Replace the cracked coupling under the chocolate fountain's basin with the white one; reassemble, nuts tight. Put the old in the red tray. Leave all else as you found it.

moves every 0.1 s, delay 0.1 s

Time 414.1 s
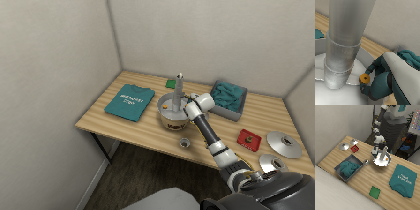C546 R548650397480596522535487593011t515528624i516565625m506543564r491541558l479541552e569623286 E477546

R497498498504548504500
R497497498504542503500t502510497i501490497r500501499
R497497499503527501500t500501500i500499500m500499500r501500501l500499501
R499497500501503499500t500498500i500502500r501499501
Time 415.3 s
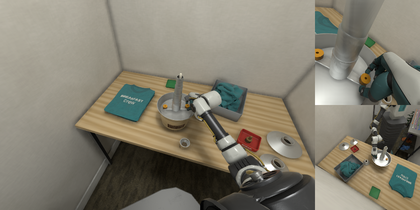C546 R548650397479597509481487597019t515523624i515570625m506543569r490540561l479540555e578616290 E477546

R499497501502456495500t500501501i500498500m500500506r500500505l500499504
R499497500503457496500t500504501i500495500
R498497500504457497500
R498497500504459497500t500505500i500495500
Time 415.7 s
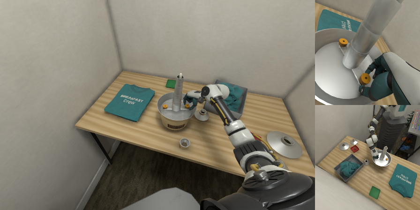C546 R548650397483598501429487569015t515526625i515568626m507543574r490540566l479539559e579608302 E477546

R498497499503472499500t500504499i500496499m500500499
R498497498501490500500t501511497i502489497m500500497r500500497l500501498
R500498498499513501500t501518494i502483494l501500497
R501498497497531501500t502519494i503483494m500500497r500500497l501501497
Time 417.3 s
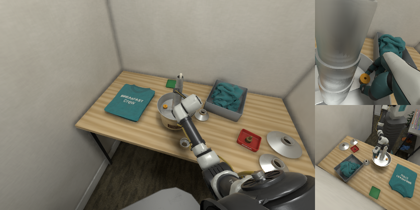C546 R548650396487594532572487568012t514528624i515565625m507544563r490542557l478542551e555627287 E477546

R499497500502512500500t500499500i500502500m500499501r501499501
R501498501499482498500t501497500i500503500m500499501
R502497501497457496500t501496500i500504500
R502497501496447494500
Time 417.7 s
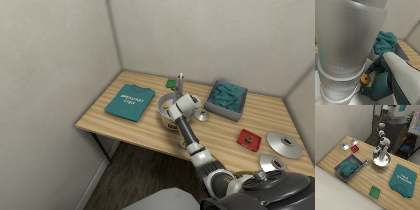C546 R548650397488594532572486567016t514525624i515568625m507543564r491541557l478541552e550627288 E477546

R501497501497447494500i500501500
R500497501498449494500i500501500m500500504r499500503l500500502
R499497500500452495500t501499500m500500506r499500504l501499505
R498497501501454495500m500500506r499499503
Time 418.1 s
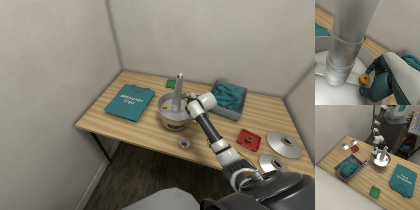C546 R548650397479597514501486599019t514523624i515570625m507543568r490541560l478540554e575619288 E477546

R499498501501456495500i500501500m499501506r500500502l500500503
R499497501502457495500r500500502l500500502
R499497500502457496500t500504500i500497500m500501503r500500505l500499503
R499497500503457496500
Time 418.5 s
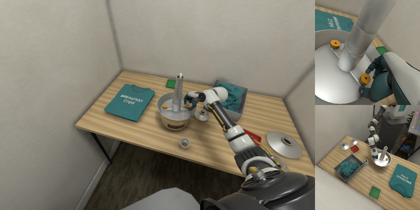C546 R548650397481598503444487582020t515523624i515571625m506544573r490540563l478540558e580610297 E477546

R499497500504458497500m500500501
R498497499504468498500t500503500i500496500
R498497499502483499500t500503500
Ri500496500
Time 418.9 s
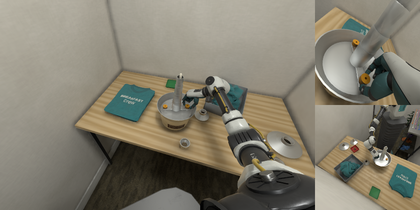C546 R547650397484599500415486550014t515526624i515567625m506544574r490540566l478539560e576605307 E477546

Rt500504499i500496499r500500499
Rt501511497i502489497m500500497r500500497l501501498
R499498498500504500500t502518494i503482494
R500499499498519501500m500500497r500500497l501501497
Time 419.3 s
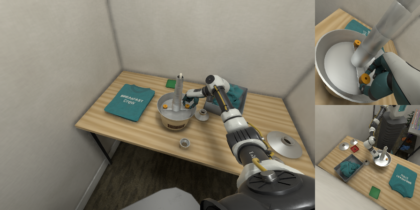C546 R547650397484599499414486549012t515528624i515566625m506544573r490540565l479539558e574604308 E477546

R500499498497534502500t501518495i502482494m500500497r500500497
R500498497497541504500m500500497l500500498
R500498497497542504500m500500497r500500497l500500498
R500499498498542505500t503518495m500500497l500500498
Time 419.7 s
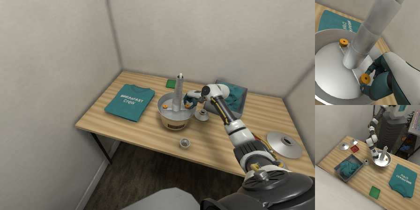C546 R548650397481598503445487582011t514529624i515565625m506544569r490540561l479540556e580609299 E477546

R499498498499542505500
R499498498500543505500m500500497r500501497l500501498
R499499498501545506500
R499499498501547506500m500500497l500501498
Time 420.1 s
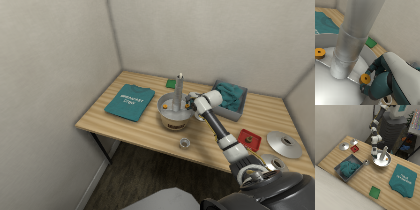C546 R547650397478597513501486599011t515528624i515565625m506544566r490541559l478540553e576618289 E477546

R498499498502548505500
R498499498503548505500m500501498r500501498l500501498
R498499498504548504500
R498499498504543503500t502511497i502489497r500501500
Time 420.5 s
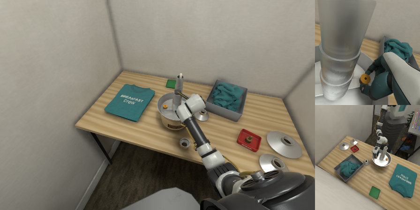C546 R548650397486594531569486571012t515528624i515565625m506545563r490542556l478542551e554627287 E477546

R498499499502528501500t500502500i500498500m500499501r500499501l500499501
R500499500500506500500t500498500i500502500
R502499501497476498500t501496500i500504500
R503499501496454496500
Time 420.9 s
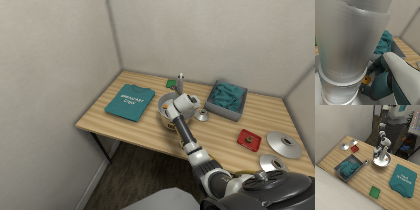C546 R548650397489594533576486564015t515525624i515567625m506544564r490541557l478541552e551627288 E477546

R502498501496446494500i500502500
R500497501497447494500t499500500
R499496501499450494500
R498497501500452495500
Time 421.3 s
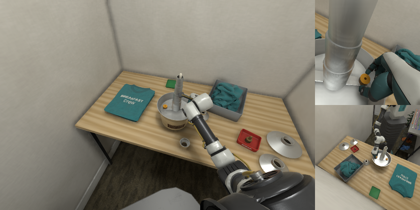C546 R548650397479596517515486598018t515524624i515569625m506544564r490541557l478541552e571621287 E477546

R498497500500454495500t500499500i500501500m500500505r500500503l501499502
R499497500501456495500m500500506l501499505
R499497501502457495500t500501500m500500509r500499508l501499505
R499498501503456496500t500505500i500497500m500500507l500499506
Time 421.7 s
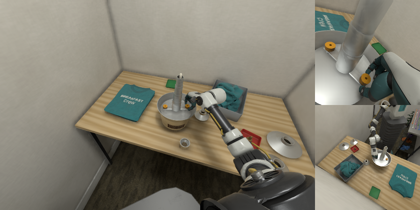C546 R548650397481598505455487588019t515523624i515570625m507543570r490540561l479540556e580612295 E477546

R498497500503456497500
R498496500504458497500t500504500l500500502
R498496499503471498500t500503500
Rt501505499i501495499m500500499
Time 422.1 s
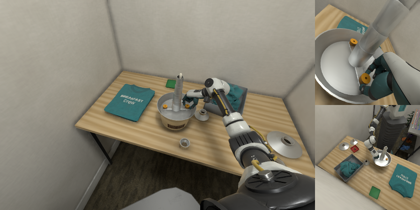C546 R547650397484599499415487552014t515527624i515568625m507543574r490540566l478539559e575604307 E477546

R499498498499510501500t501513496i502488497m500500497r500500498l501500497
R500498498498530502500t502519494i503482495r500500497
R500498497497540503500t502519494i502484495m500500497
R500498497497543504500t503519494i502483495m500500497r500500497l501500497
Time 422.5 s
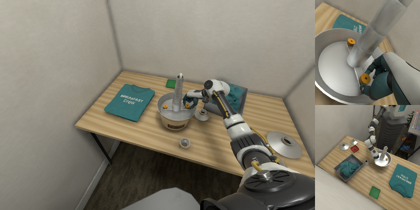C546 R547650397482598502435487575011t514529624i516566625m507543571r490540563l479539557e580609299 E477546

R499498498498542505500m500500497r500500497
R499498498499542505500m500500497
R499498498499542505500m500500497r500500497l500500498
R499498498500545505500
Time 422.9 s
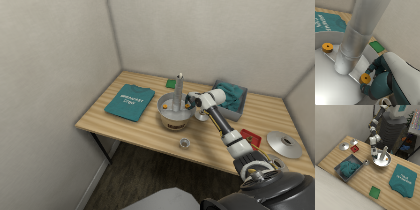C546 R547650397478597509481486597011t514529624i516566625m507543568r491539560l479539554e579615291 E477546

R499498498501547505500m500500497r500501497l500501498
R498498498502548505500
R498498498503548505500
R498498498504549504500m500501498r499501499l500501499
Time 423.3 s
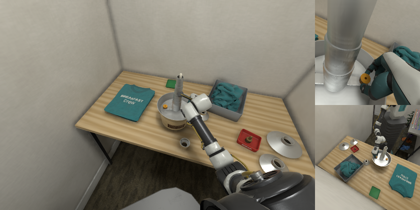C546 R547650397481595524544486589011t514529624i516566625m507543565r491540558l479540552e565624286 E477546

R498498498504546503500t503514496i501487496m500501499
R498498499503533502500t501505499i500496499r500501500
R499498500501514500500t500499500i500501500m500499501r501499501l500499501
R501498501498484498500t500497500i501503500
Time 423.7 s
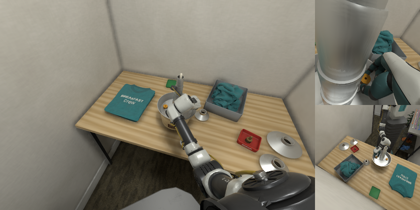C546 R548650396492593536583486554013t514528624i515566625m507544564r490541557l479541552e547627288 E477546

R502498501496459496500t501497500i501504500
R503498500496447494500
R501498500497446494500i500501500
R500497501498449494500
